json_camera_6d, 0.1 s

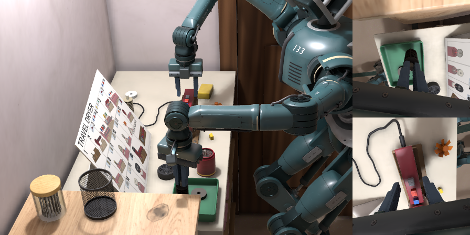R 38 -87 1931, 6 84 54, 99 2 -14, 47. L 15 171 1521, 5 84 54, -89 -20 40, 8. Base. Camera 1077, -7 -84 -53
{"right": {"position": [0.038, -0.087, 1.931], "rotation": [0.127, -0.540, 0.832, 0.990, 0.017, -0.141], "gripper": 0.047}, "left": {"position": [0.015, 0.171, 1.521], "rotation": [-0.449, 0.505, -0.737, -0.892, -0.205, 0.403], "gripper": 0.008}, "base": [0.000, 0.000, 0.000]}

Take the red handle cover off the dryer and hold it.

{"right": {"position": [0.040, -0.070, 1.941], "rotation": [0.127, -0.541, 0.831, 0.990, 0.017, -0.140], "gripper": 0.047}, "left": {"position": [0.018, 0.188, 1.536], "rotation": [-0.448, 0.506, -0.737, -0.892, -0.205, 0.402], "gripper": 0.000}, "base": [0.000, 0.000, 0.000]}
